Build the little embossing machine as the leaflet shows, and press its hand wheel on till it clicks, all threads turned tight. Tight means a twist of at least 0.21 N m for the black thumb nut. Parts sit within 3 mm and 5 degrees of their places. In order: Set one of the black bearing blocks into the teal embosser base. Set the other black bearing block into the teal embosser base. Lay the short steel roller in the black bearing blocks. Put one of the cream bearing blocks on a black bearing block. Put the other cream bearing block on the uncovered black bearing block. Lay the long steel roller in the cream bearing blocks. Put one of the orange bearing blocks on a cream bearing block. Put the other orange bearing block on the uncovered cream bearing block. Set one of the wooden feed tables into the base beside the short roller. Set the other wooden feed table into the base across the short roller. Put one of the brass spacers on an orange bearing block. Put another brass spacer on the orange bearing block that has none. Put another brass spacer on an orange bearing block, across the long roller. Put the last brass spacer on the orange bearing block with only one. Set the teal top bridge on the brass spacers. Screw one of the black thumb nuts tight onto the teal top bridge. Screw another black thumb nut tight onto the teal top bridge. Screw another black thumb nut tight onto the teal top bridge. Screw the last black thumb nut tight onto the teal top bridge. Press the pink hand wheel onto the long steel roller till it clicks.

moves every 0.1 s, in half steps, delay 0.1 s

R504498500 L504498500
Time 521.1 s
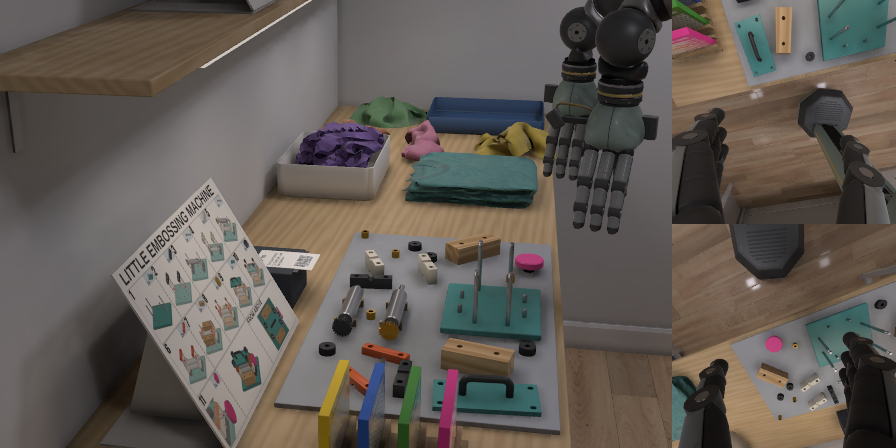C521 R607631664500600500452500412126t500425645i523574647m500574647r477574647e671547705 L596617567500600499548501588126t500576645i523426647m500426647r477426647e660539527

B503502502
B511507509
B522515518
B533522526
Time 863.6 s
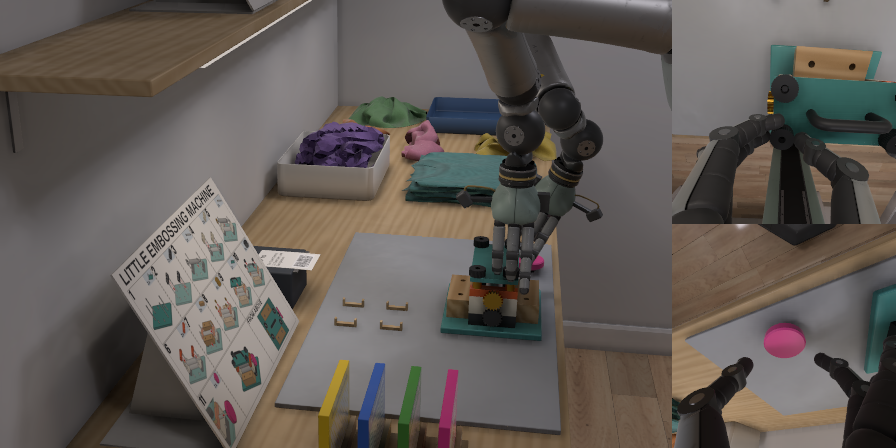C521 R596679682470594517451500413070t500455645i523603629m500543647r477601631e594575730 L573662616501600500521500598026t500520644i523491643m500476647r477411640e547544565

L501498498500382500500m500497500
L499500496500382502500i500495501m500500499r500496497e496520484
L499502496500380500500t500504501m500502500
L500500498502384500500t500502501i500492502m500502500r500494496
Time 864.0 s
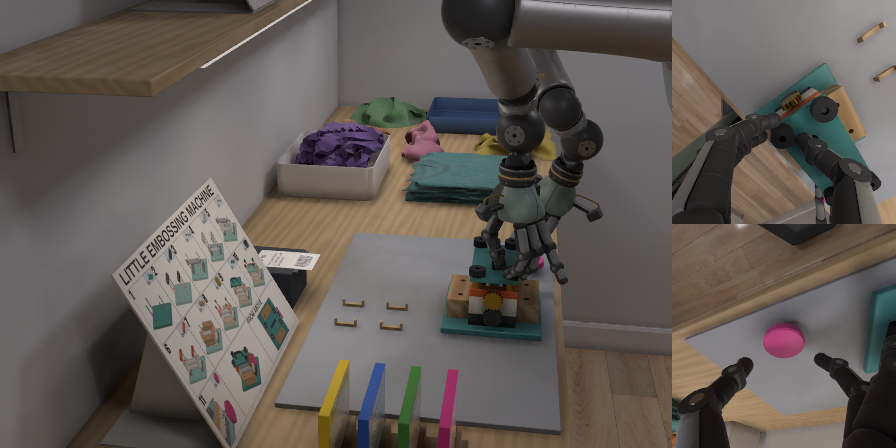C521 R596679682470594517452500413070t500455645i523603629m500543647r477601631e594575730 L572662615500600500429500570032t500523644i523487644m500473647r477411640e547549561

L501498498502382500500t500500501i500497502m500502500r500487489e501524485
L503498495500380500500t500496501i500500502m500505500
L505498495500382500500m500506500
L506498499500380500500t500495500m500506500e500518490
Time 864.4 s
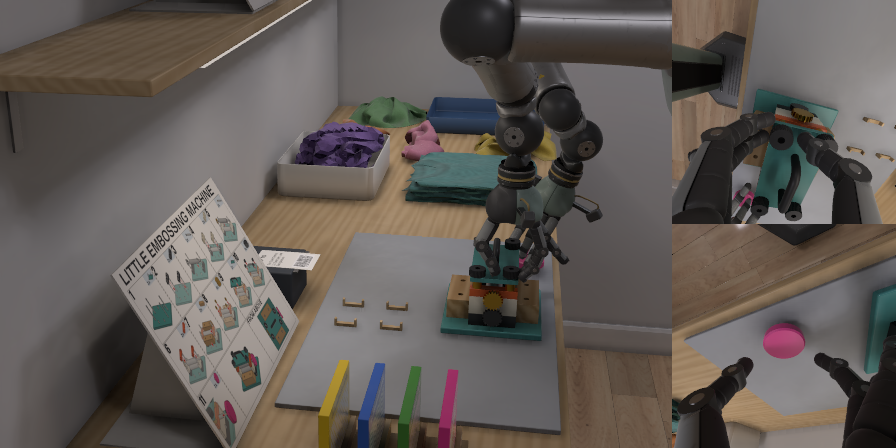C521 R596679682470594517451500413070t500455645i523603629m500543647r477601631e594575730 L572662615500600500401500489030t500524645i523482646m500476647r477404635e546554557

L504500499500390500500t500499499m500502499
L502502500500432502500t500496498i500503499m500504498r500496497
L501502498500476500500t500492497i500506498m500507497r500499499
L501498498500496500500t500491497i500507498m500508498r500503503
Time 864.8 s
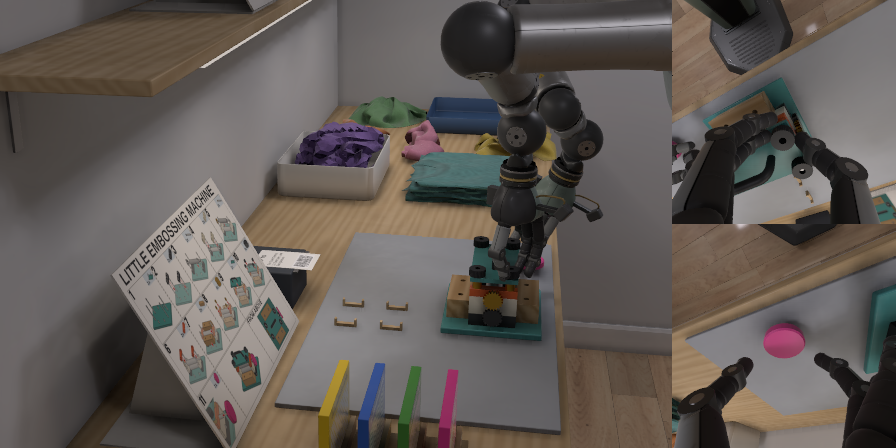C521 R596679682470594517452500413070t500455645i523603629m500543647r477601631e595575730 L572663615500600500434500425025t500521645i523484647m500478647r477402633e546558556

Lt500495499i500502499m500505499r500507505
Lt500498499i500499500
L502498500500508500500r500507505
L500498500500550500500r500507504
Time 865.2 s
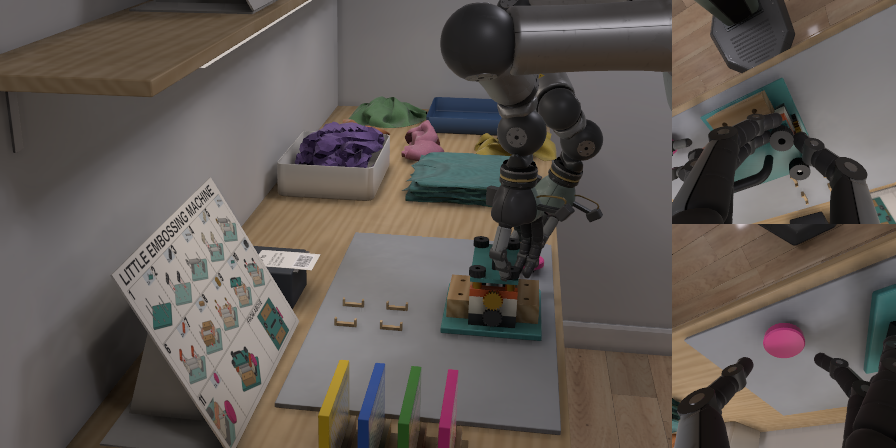C521 R596679682470594517452500413070t500455645i523603629m500543647r477601631e595575730 L572662614500600500435500424024t500519644i523488645m500478647r477407637e546558556

L498498500500594500500t500496499r500506504e500480508
L498498500500616500500t500495499i500501500m500506498r500505503
L500498500500618500500t500494499i500502500m500508498r500506503
L500500500500618500500t500494498i500503499e501478514
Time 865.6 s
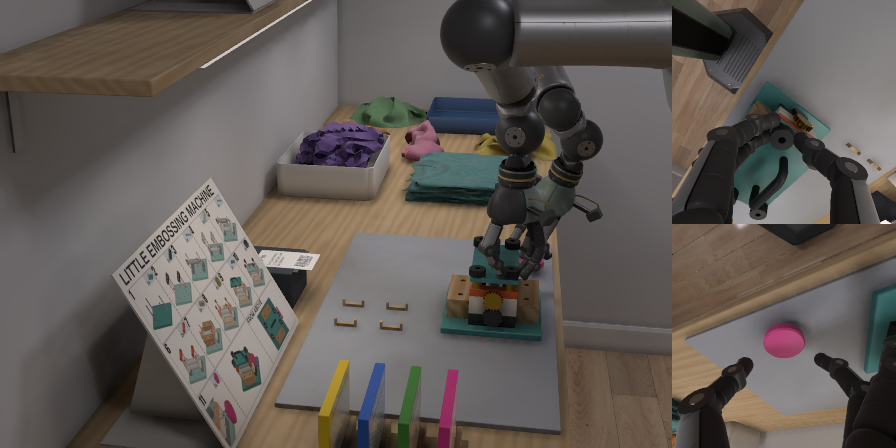C521 R596679682470594517452500413070t500455645i523603629m500543647r477601631e594575730 L572662615500600500404500473024t500519644i523487645m500478647r477413641e546555557

L502500501498618500500t500493498i500503499m500510497r500504502
L502500501499618502500t500492497i500503499m500511497r500504502
L502500500500618500500t500491497i500503499m500512496r500504502
L504498499500618500500e504478516
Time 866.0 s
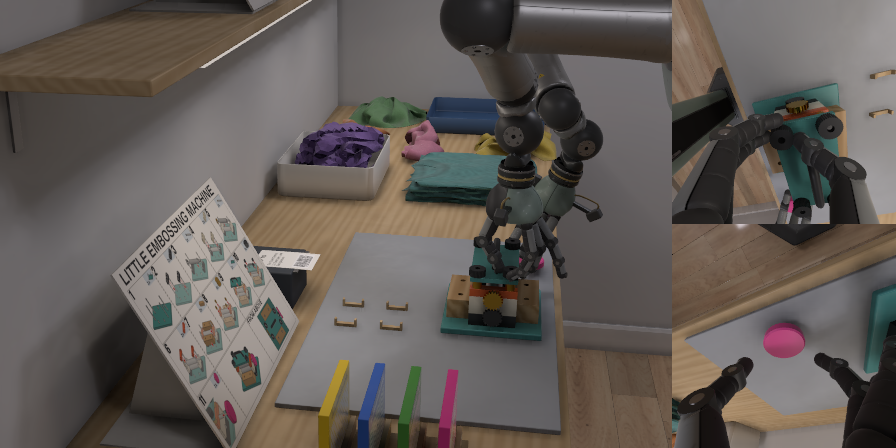C521 R596679682470594517452500413070t500455645i523603629m500543647r477601631e595575730 L572663616500600500418500558023t500518644i523490644m500478647r477419644e546550561

L504498499500620500500t500491497i500502499m500513496
L504500499500618500500
L504500499498616500500t500493498i500501500m500510498e502476518
L503498497498620500500t500498499i500500501m500503499
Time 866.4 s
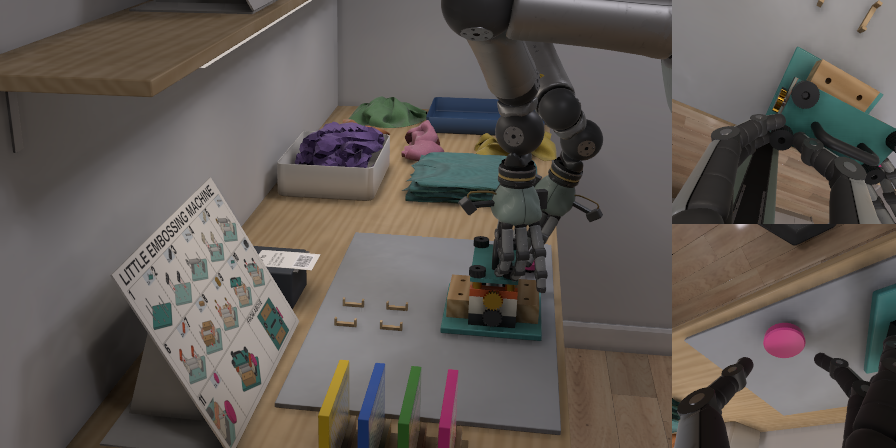C521 R596679682470594517451500413070t500455645i523603629m500543647r477601631e594575730 L572663616500600500493500600022t500518644i523493643m500478647r477422645e547546564

L503498497500602500500t500501500i500499500m500499500
L501498498500520500500i500498500e500494500
L500498498502432500500t500501500i500498500m500499500
L500498498502390500500t500501500i500497500m500499500
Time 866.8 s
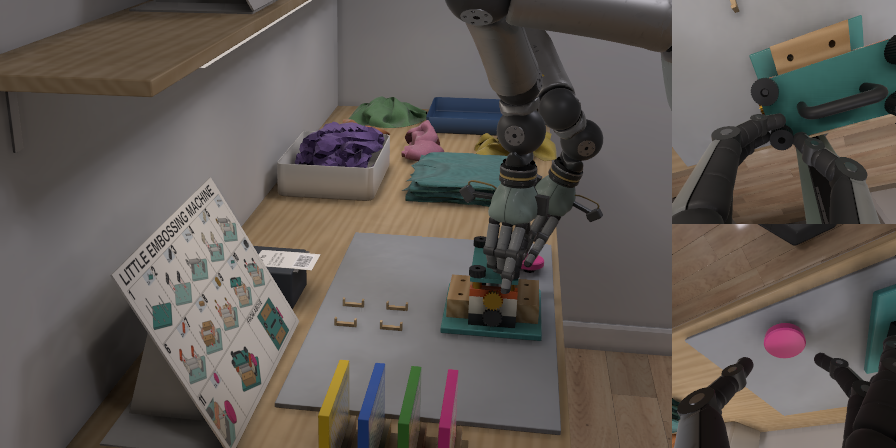C521 R596679682470594517451500413070t500455645i523603629m500543647r477601631e595575731 L573662616500600499549500587025t500520644i523492644m500477647r477422645e548542567

L500498498500380500500t500503500i500496501m500497500e496522482
L500500498500382500500t500505500i500491501m500496500r500492496
L500498498500382502500t500506500i500488502m500497500r500486492
L497498497500380502500m500500499r500486492e498522482
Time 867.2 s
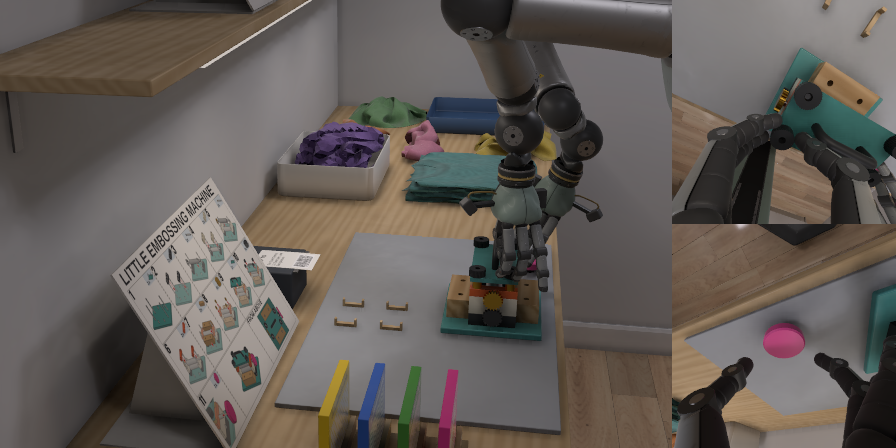C521 R596679682470594517452500413070t500455645i523603629m500543647r477601631e595575730 L572662616501600500467500594029t500521644i523488644m500474647r477421644e547547563

L498502499502380500500t500506501i500493502m500502500r500487491
L500500498502382500500t500502501i500496501m500503500r500488491e499520486
L503498495500380500500t500499501i500500501m500502500r500490492
L505498497500384500500t500495500i500505500m500504500
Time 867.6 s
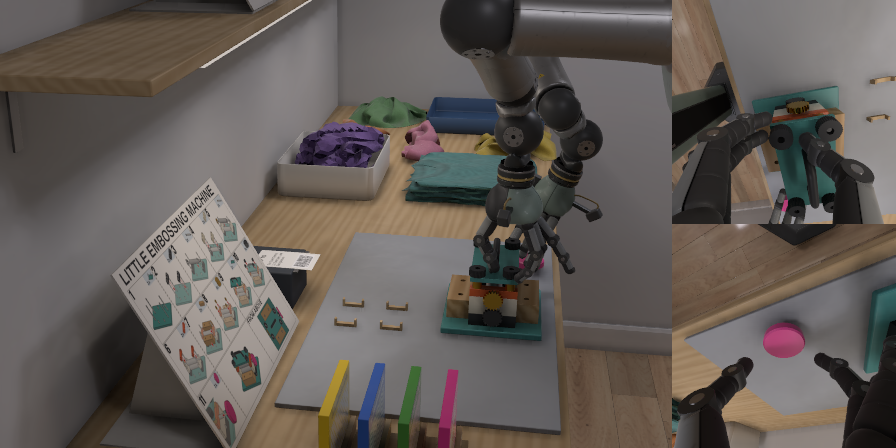C521 R595679682470594517452500413070t500455645i523603629m500543647r477601631e595575730 L571662615500600501405500532034t500527645i523477646m500475647r477404634e546552559

L505500497500384500500i500505500m500506500e500518492
L503498497500382500500t500494500i500505500
L503500497500396500500t500495500i500504500m500501500
L500500498500482502500t500499500i500501500m500502499
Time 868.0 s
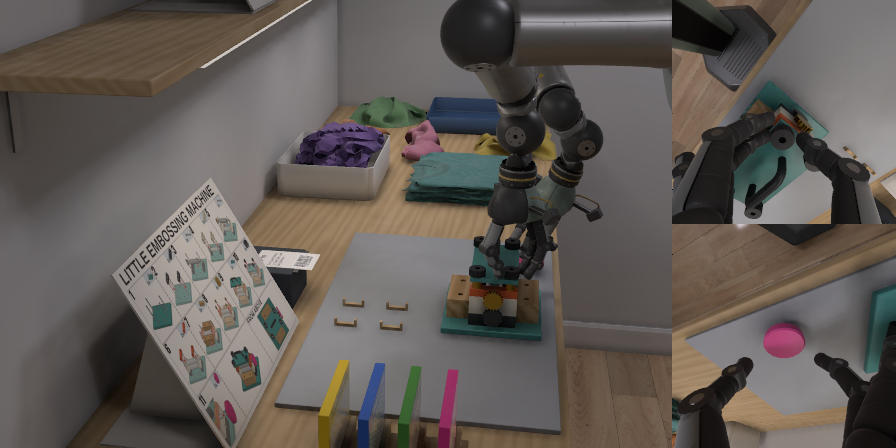C521 R596679682470594517452500413070t500455645i523603629m500543647r477601631e595575730 L572662615500600500415500447026t500522645i523482647m500478647r477398629e546556557

L498500500500570502500t500496498i500503499m500506498r500502502e499484506
L500500502500610500500t500492497i500506498m500510497r500506505
L500498500498618500500t500490496i500507497m500511497
L500498500498618500500r500506505
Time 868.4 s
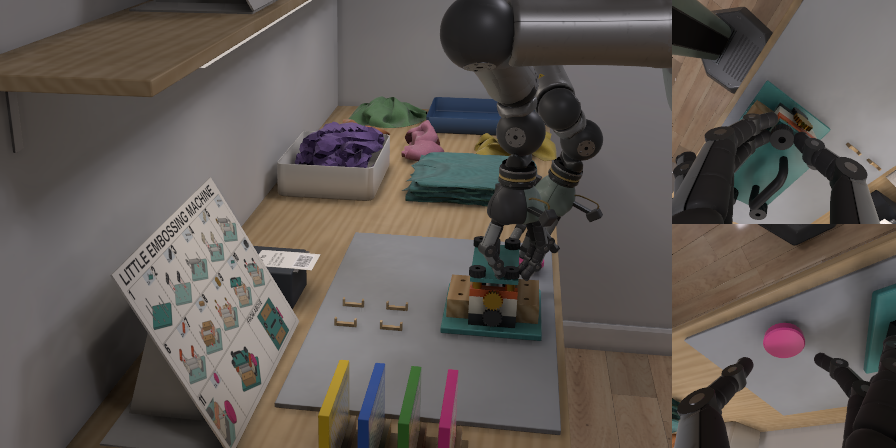C521 R596679682470594517451500413070t500455645i523603629m500543647r477601631e595575731 L572663615500600500404500472023t500519644i523485646m500478647r477399631e546555558

L502498500500620500500t500490497i500504499m500513497r500506505e501474512
L502498500500620500500t500491497m500513496r500507505
L502498500500620500500r500507505
L504498499498620500500t500491497i500502500m500514496r500507504
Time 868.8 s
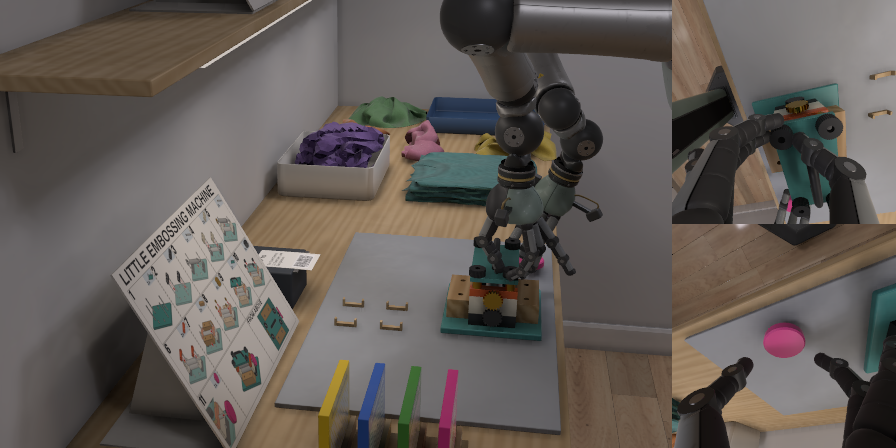C521 R596679682470594517451500413070t500455645i523603629m500543647r477601631e595575731 L572663615500600500418500557022t500518644i523491644m500478647r477407637e546550560

L504498499498620500500r500507504e502476518
L504498499500620500500
L504498499500618500500t500493498m500510498e504476516
L503498497500618500500t500498499i500499500m500503499r500499500
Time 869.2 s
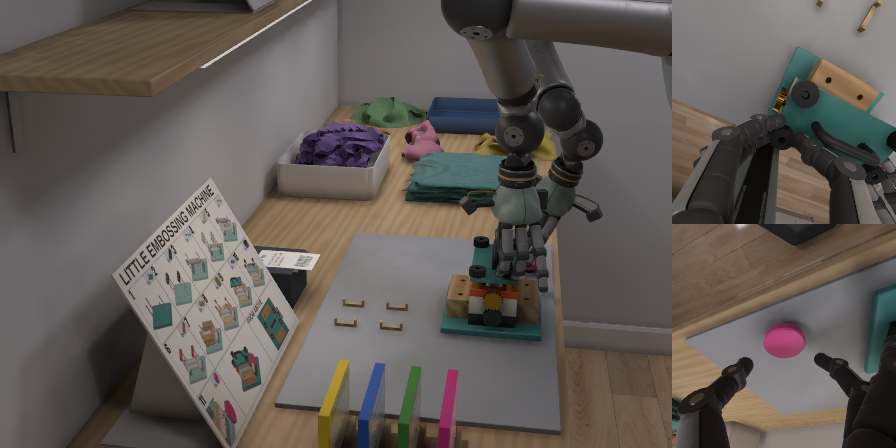C521 R596679682470594517451500413070t500455645i523603629m500543647r477601631e595575731 L572663616500600500494500600022t500518644i523493644m500479647r477415642e547546564

L503498497500602500500t500501500m500500499r500497498
L501498498500520500500i500498500m500499500e503494505
L500498500500432500500t500501500i500498500m500499500
L500498498502390500500i500498500m500499500
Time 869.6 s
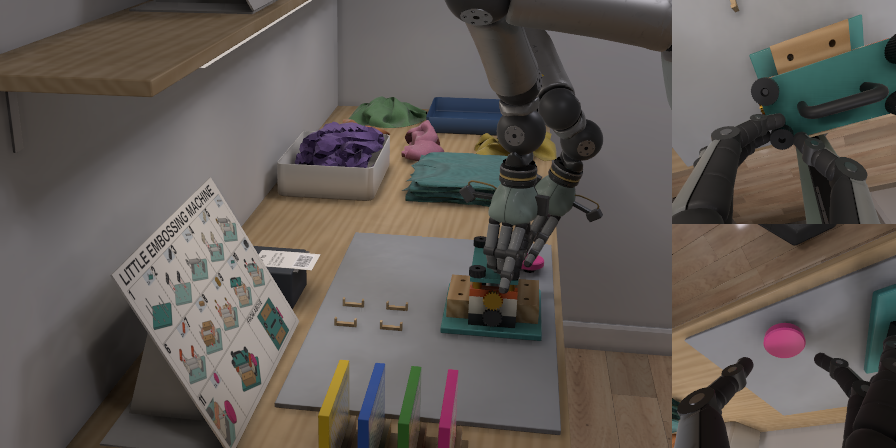C521 R596679682470594517451500413070t500455645i523603629m500543647r477601631e595575731 L573662616500600500554500584025t500520645i523492644m500477647r477414641e548542567

L499498496502380500500t500503500i500496501m500497500
L500498498500382500500t500506500i500491501m500496499r500495497e496522484
L500498498500380500500t500507500i500488502m500497500r500490494
L498500499500382502500i500489501m500500499r500489492
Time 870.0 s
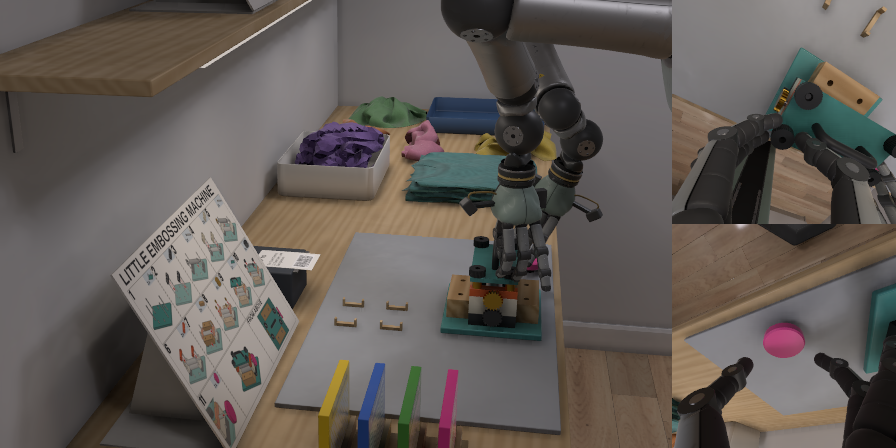C521 R596679682470594517452500413070t500455645i523603629m500543647r477601631e595575731 L572662616501600500467500594029t500522645i523488645m500475647r477412640e547547562

L500502498500380500500t500506501i500493502m500502500r500491493e497520488
L500500498500380500500t500502501i500496501r500494495
L501498498500382502500t500499500i500500501r500495496
L505500495500382500500t500495500i500505500m500505500
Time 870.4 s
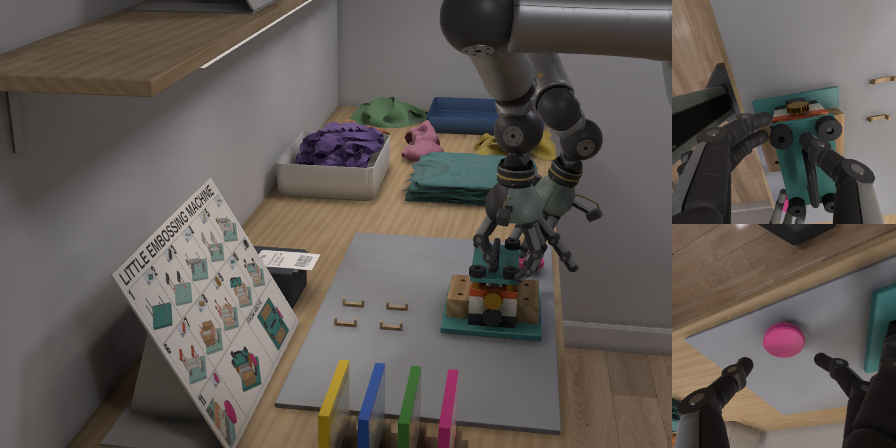C521 R596679682470594517451500413070t500455645i523603629m500543647r477601631e595574731 L572662615501600500410500543035t500527645i523477646m500474647r477401632e546551559

L505498495502382500500t500495500m500501500e501522487
L503500497502380501500t500495500i500505500
L503498497500388500500t500495500i500504500
L503498497500434500500t500495500e500506498
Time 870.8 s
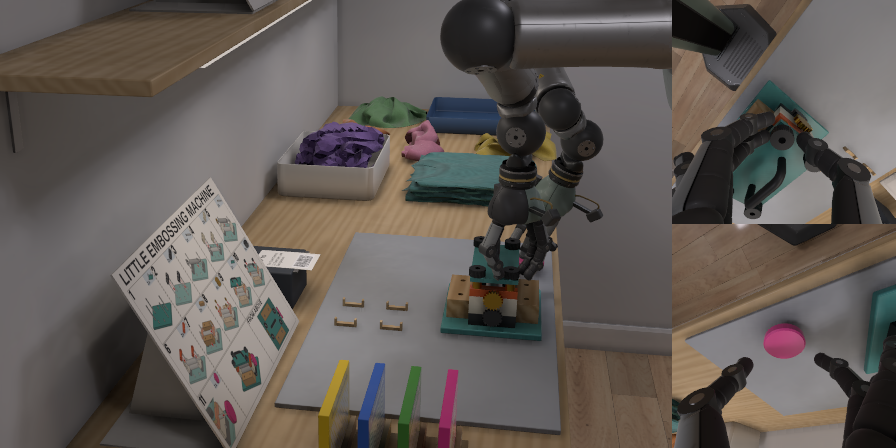C521 R596679682470594517452500413070t500455645i523603629m500543647r477601631e595575731 L572663615500600501416500446029t500523645i523481647m500476647r477397629e546557556

L504500499500476500500t500497499m500504499
L502498500500496500500t500494498i500505498m500508498r500503502
Lt500490496i500508497m500511497r500506505
L502500500500508500500r500506505
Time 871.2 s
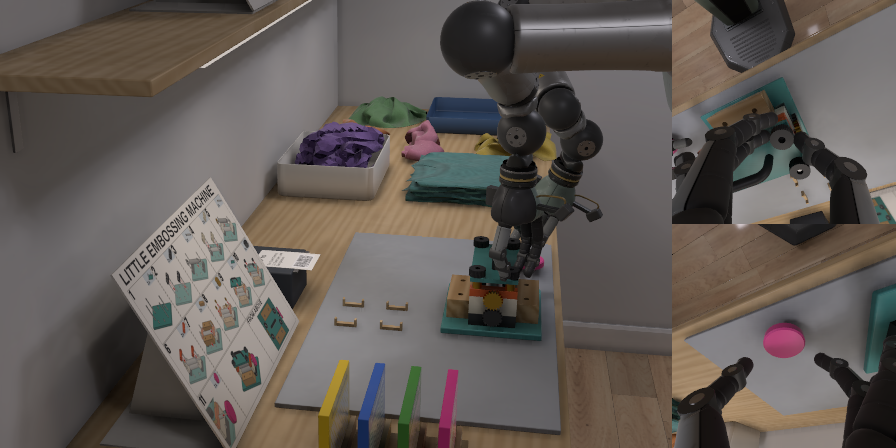C521 R596679682470594517452500413070t500455645i523603629m500543647r477601631e595575731 L572662614500600500435500424025t500520645i523485646m500477647r477398630e546558556

L502500500500550500500r500506505
L500498502500596500500m500511497r500506505
L500498502500614500500t500491497i500502500r500507505e500482508
L500498502500616500500t500490497r500507505
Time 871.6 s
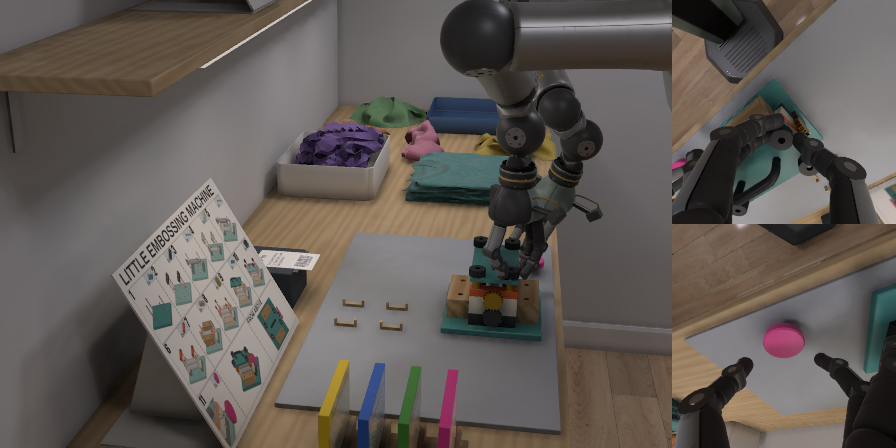C521 R596679682470594517452500413070t500455645i523603629m500543647r477601631e595575730 L572663614500600500418500443023t500518644i523491644m500478647r477404635e546556556

L502498501500618500500m500512497e502478516
L502498501498620500500r500505503
L502498501499620502500
L504500501500618500500e502476516
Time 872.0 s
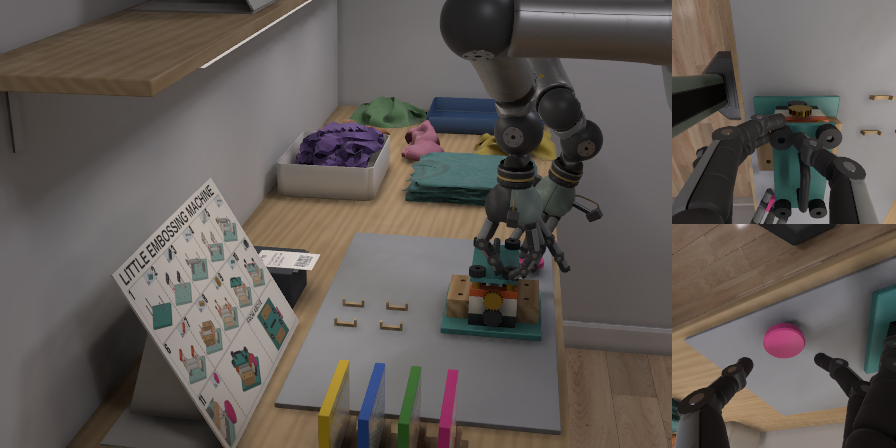C521 R596679682470594517451500413070t500455645i523603629m500543647r477601631e595575730 L572662615501600500404501527023t500518644i523493644m500478647r477411640e546552560

L504500501500620500500r500503501
L504498501500616500500
L506498499500620500500t500492497i500499500m500511497r500503502
L506500499498620500500t500494498m500509498r500502501e502476518
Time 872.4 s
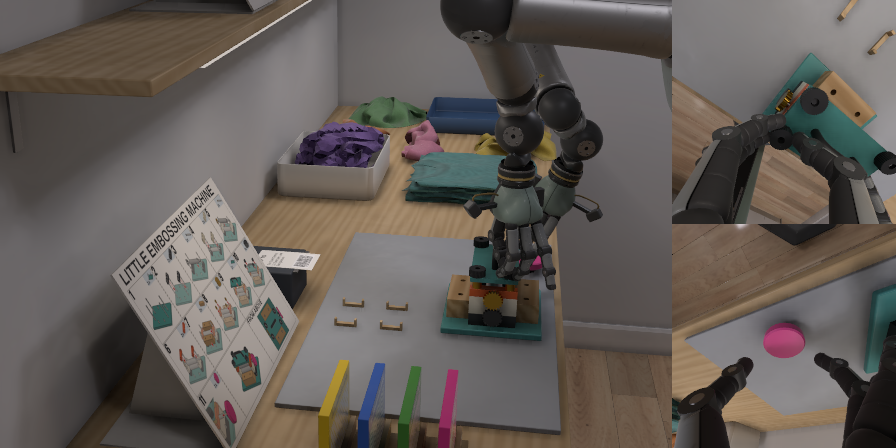C521 R596679682470594517452500413070t500455645i523603629m500543647r477601631e595575731 L572662616500600500471500596023t500518644i523493644m500477647r477416643e547547563

L505498497498618500500t500498499i500499500m500503499r500501500
L505498497500602500500t500501500m500499500r500499499
L503498497500516500500e502494501
L500498498500430500500i500499500m500499500
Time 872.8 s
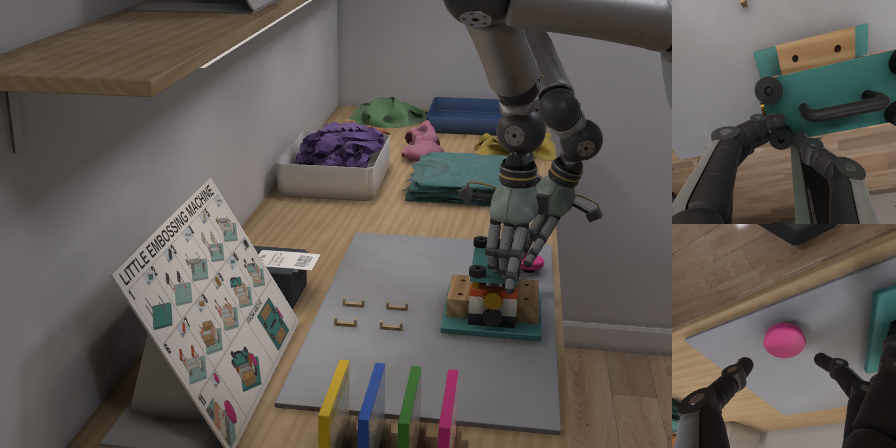C521 R596679682470594517451500413070t500455645i523603629m500543647r477601631e595575731 L573662616500600500553500585025t500519645i523492644m500476647r477418643e548542567

L498498499502390500500t500501500
L497498497502382500500t500503500i500497500m500497500e494522477
L499500496500380500500t500507500i500491501m500495500r500493496
L500500498500380502500t500507500i500487502m500497500r500488493
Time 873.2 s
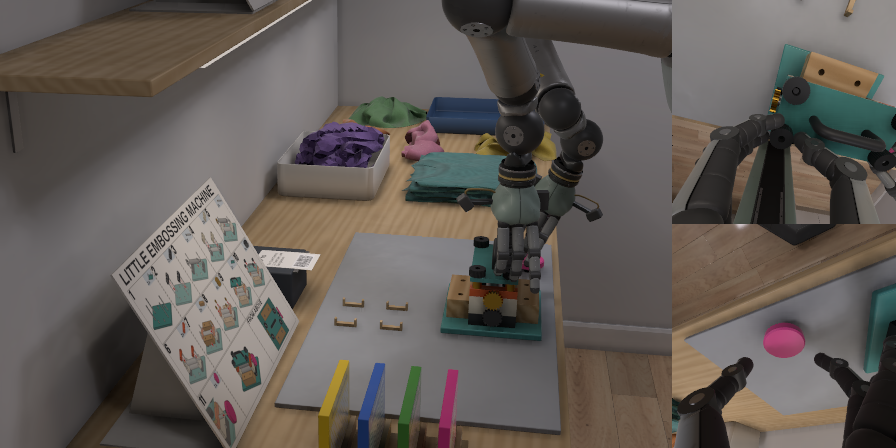C521 R596679682470594517452500413070t500455645i523603629m500543647r477601631e595575731 L572662616501600500489500599028t500520645i523491644m500475647r477416642e547545564

L498500499500384502500t500507500i500488502m500499499r500487491
L496500499500380500500t500507500m500502499r500489492e498522484
L500500498500380500500t500503500i500496501m500503499r500495496
L503498495500382500500t500499500i500500501m500502500r500493494e498520484
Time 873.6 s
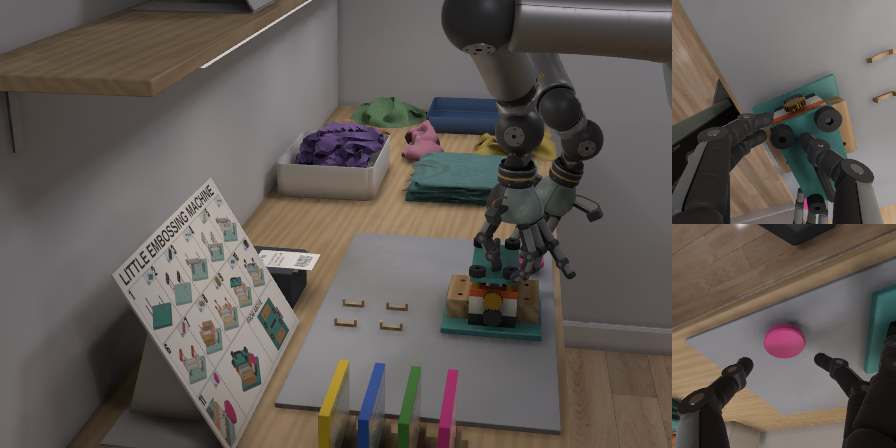C521 R596679682470594517452500413070t500455645i523603629m500543647r477601631e595575731 L572662615501600500415500553036t500527645i523478646m500473647r477404635e546551560

L503496495502382501500t500494500i500504500m500505500
L505498495500382502500t500491500i500504500m500507500e500520492
L505500497500380500500t500496500i500505500m500505500
L504502499502398500500t500496500i500504500m500501500e501516494
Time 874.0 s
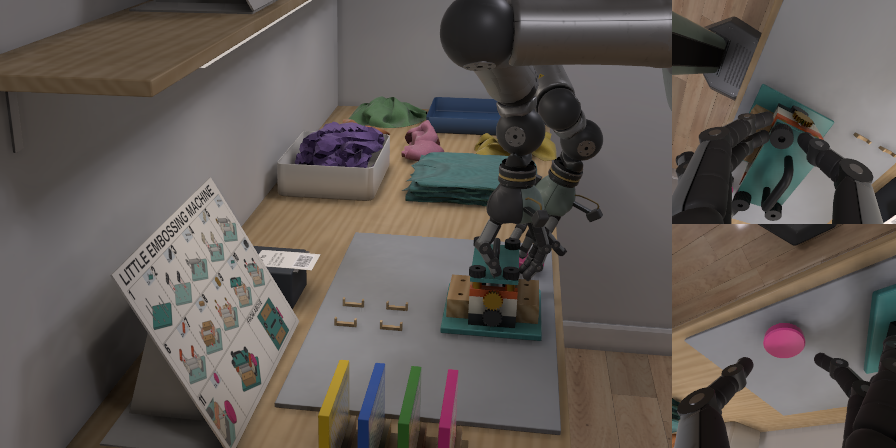C521 R596679682470594517452500413070t500455645i523603629m500543647r477601631e595575731 L572662615500600500405500467029t500524644i523480646m500477646r477398630e546555557

L500500500500480500500t500501500i500499500m500501500
L500498500500568500500t500496499i500502499m500504499r500501501
L500498500500610500500t500492498i500505498m500508498r500504504
L500500500500620500500t500489496i500508497m500510497r500508506e501478512
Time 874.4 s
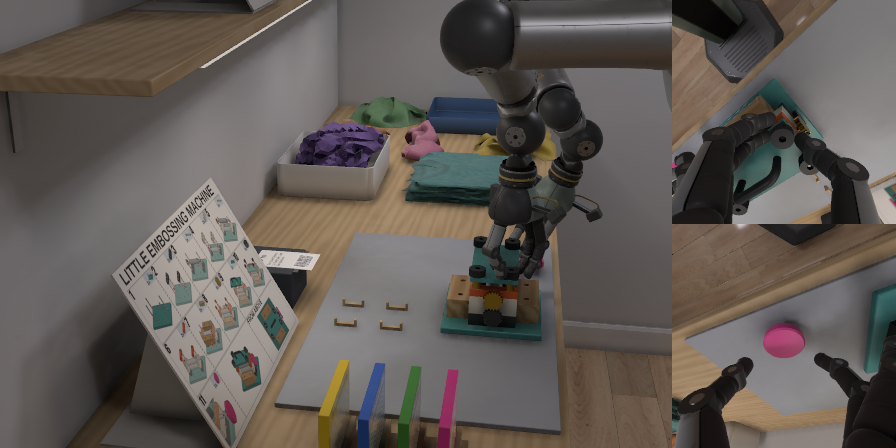C521 R596679682470594517451500413070t500455645i523603629m500543647r477601631e595575731 L572662615500600500413500451026t500521644i523482646m500478647r477398629e546556557

L500500502498620500500i500506498r500508506
L502498501498620500500t500491497i500505499m500512497r500506505
L502498501500620500500r500507504
L502498501500618500500r500507504e501474512
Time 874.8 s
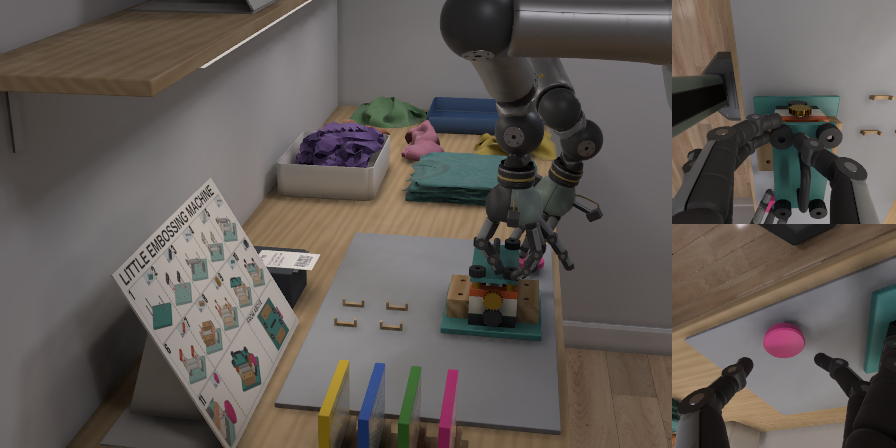C521 R596679682470594517452500413070t500455645i523603629m500543647r477601631e595575731 L572663615500600500404500527022t500518644i523489644m500478647r477405635e546552560

L504498499500618500500t500491497m500513496r500507504
L504500499500620500500r500507504
L504500499500618500500r500507504e504476518
L504498499498618500500t500493498m500510497r500504502
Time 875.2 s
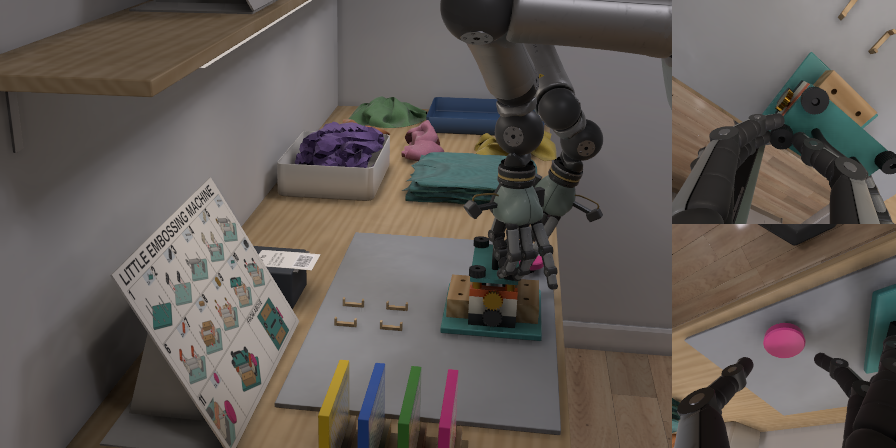C521 R596679682470594517451500413070t500455645i523603629m500543647r477601631e595575731 L572663616501600500472500596022t500518644i523491644m500478647r477414641e547547563

L504498499500620500500t500498499m500503499r500498499
L503498497500602500500t500501500m500499500r500495497
L501498498500520500500i500499500
L501498498500432500500t500501500i500498500m500499500e497512488
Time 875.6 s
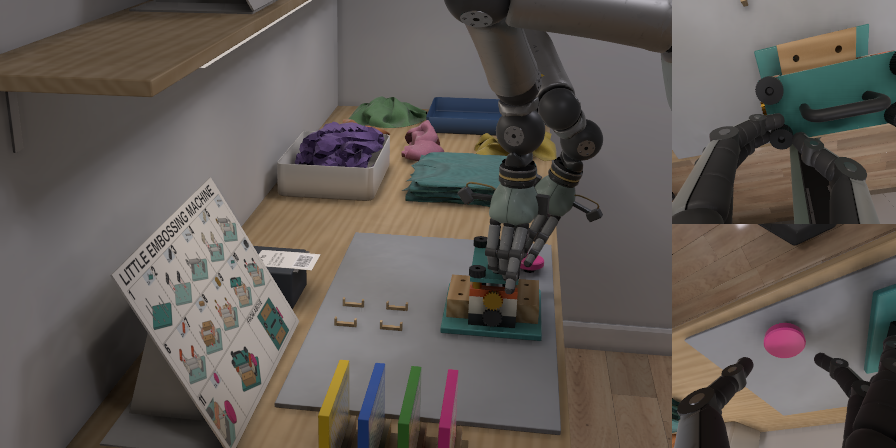C521 R596679682470594517452500413070t500455645i523603629m500543647r477601631e595575731 L573662616500600500553500585024t500519644i523491644m500477647r477415642e548542567

L500498498502388500500t500501500m500499500
L500498498502380501500t500503500i500496500m500497500
L500498498500382502500t500504500i500496501m500496500e497522486
L500500498500382500500m500497500
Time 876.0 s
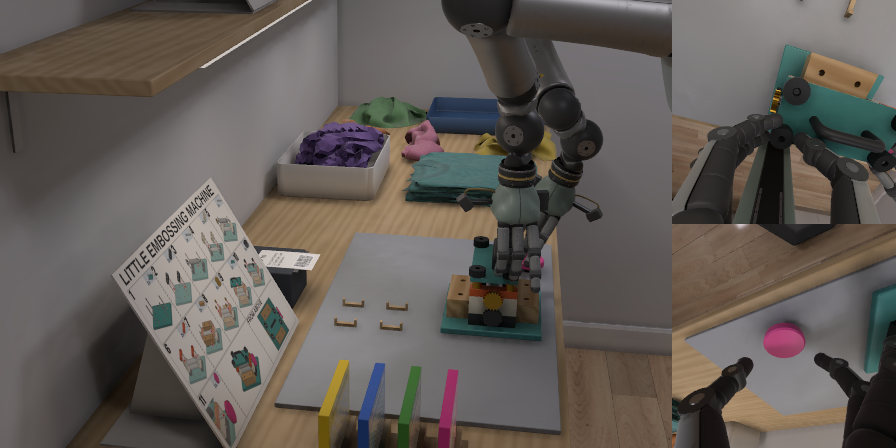C521 R596679682470594517452500413070t500455645i523603629m500543647r477601631e595575731 L572662616501600500488500599028t500521644i523489644m500476647r477413640e547546563

L498500499500382500500i500496501m500500499r500497499
L498500499502380500500t500504500m500502499e498520482
L501500496502380500500i500493501m500502500r500494496
L503498495500382500500t500500501i500498502r500487490
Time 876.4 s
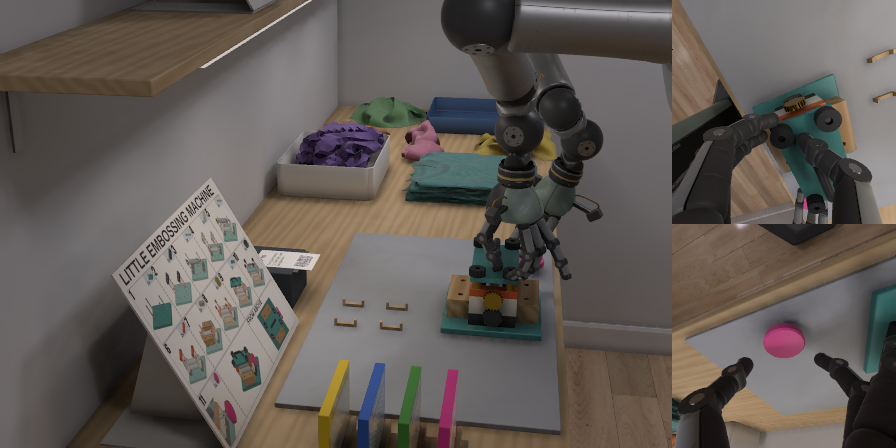C521 R596679682470594517452500413070t500455645i523603629m500543647r477601631e595575731 L572662616501600501415500553032t500524644i523485645m500474646r477410639e546551560

L503498495500382500500t500497501i500501502m500505500e500520492
L503498497500382500500m500505500
L504500499500382500500t500496500m500505500
L503500497500390500500t500495500m500499500
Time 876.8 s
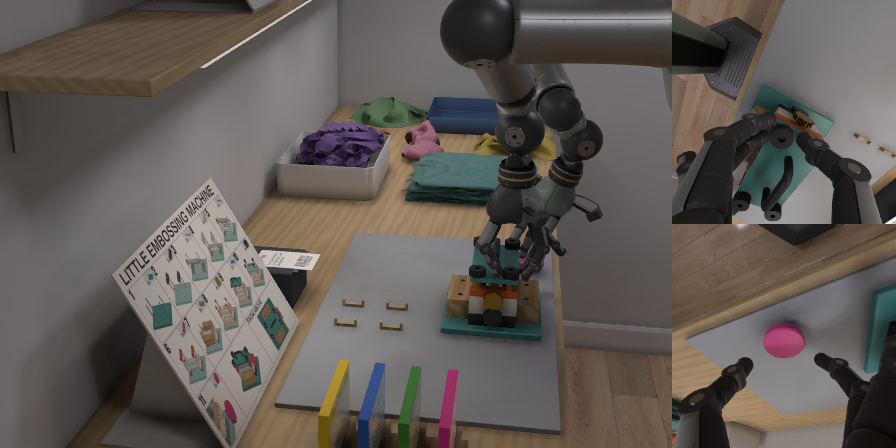C521 R596679682470594517452500413070t500455645i523603629m500543647r477601631e595575731 L572662615500600500406500467028t500523645i523483647m500477647r477398630e546555557

L501500498500430502500t500498499i500502499m500502499e499510496
Lt500495498i500505498m500506498r500502502
L504498499500496500500t500492497i500508497m500511497r500506505
Lt500491497i500508497m500511497r500508506
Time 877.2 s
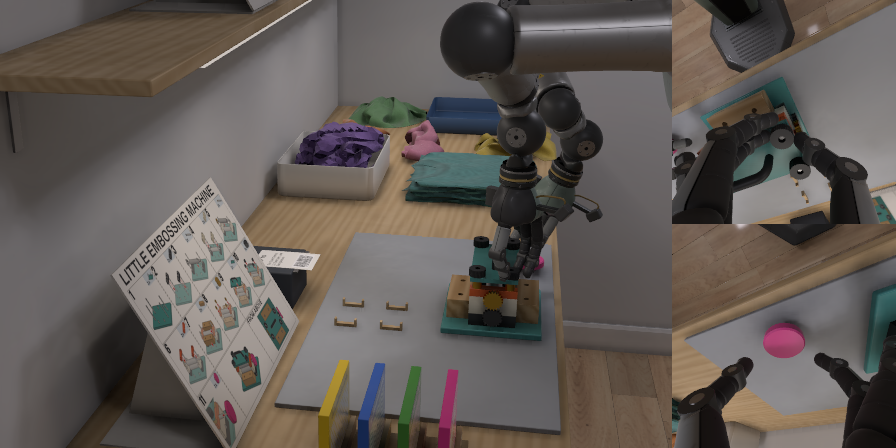C521 R596679682470594517451500413070t500455645i523603629m500543647r477601631e595575731 L572663615500600500435500424025t500520644i523486646m500477647r477398629e546558556

Lt500491497i500506498m500511497r500507506
L502498500500510500500t500490497m500511497r500506505
L502498500500550500500i500502500r500507505
L500498500500594500500m500512497r500506504
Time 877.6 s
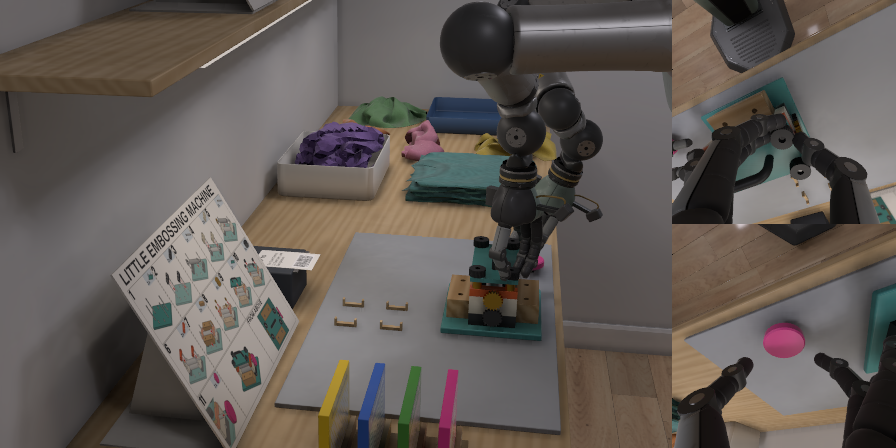C521 R596679682470594517452500413070t500455645i523603629m500543647r477601631e595575731 L572663615500600500434500425022t500519644i523493643m500479647r477405636e546558556

L500498502500616500500i500501500e500478508
L500498502500620500500i500501500r500504502
L502498501500618500500r500504503
L502498501498618500500t500492497r500505503e500474516
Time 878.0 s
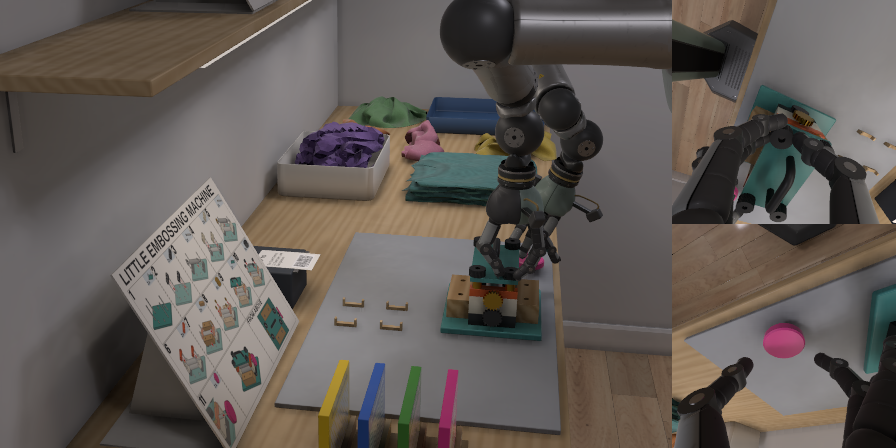C521 R596679682470594517452500413070t500455645i523603629m500543647r477601631e595575730 L572663615500600501401500484022t500518644i523494644m500478647r477411640e546554558

L502498501499620502500i500499501m500511497
L504498501500620502500t500493498r500499499
L504498501500618500500t500494498m500510497r500500499e504480516
L504498499500620500500i500499500r500501500
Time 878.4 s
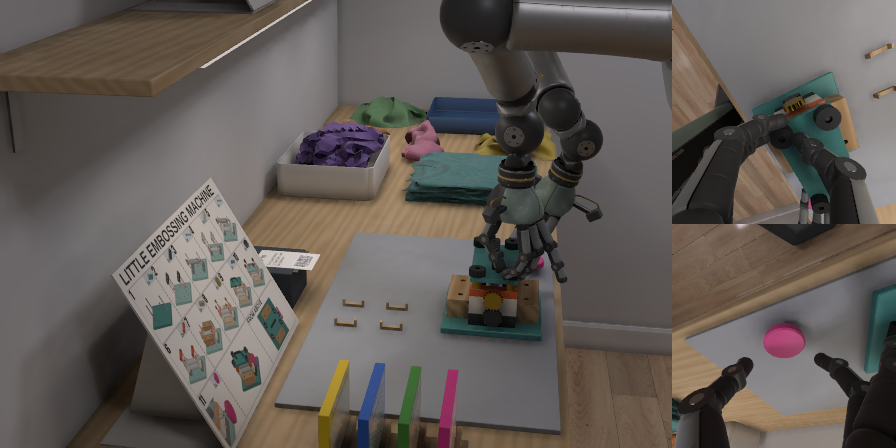C521 R596679682470594517451500413070t500455645i523603629m500543647r477601631e595575731 L572662616500600500433500574023t500518644i523494644m500478647r477416643e547549561

L504498499500620500500t500495498m500509497r500503501e504474518
L504500499498618500500t500496499i500499500m500506498r500503501
L506498499498618500500t500498499m500502499r500500501
L506498499500600500500t500499500m500499500r500498499
